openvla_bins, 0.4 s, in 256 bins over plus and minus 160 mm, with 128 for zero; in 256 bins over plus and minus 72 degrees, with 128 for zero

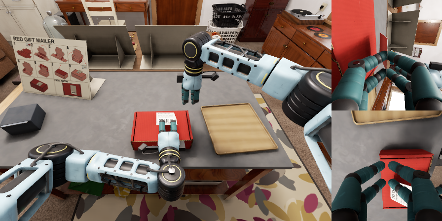R 92 -44 609, 0 66 75, 2 75 -66, 4, tips 19 -10 131, 19 11 131, -19 10 131, -19 -10 131. L 6 49 548, -3 -56 83, -1 -83 -56, 0, tips 18 6 129, 19 -4 131, -19 -5 130, -19 4 130. Base. Head 0 49. Camera 1374, 0 -66 -75

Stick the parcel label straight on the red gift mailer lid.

82 139 150 128 127 127 10 128 128 128 128 128 128 128 128 128 128 128 128 128 133 145 120 128 128 0 128 128 128 128 128 128 128 128 128 128 128 128 128 128 128 128 128
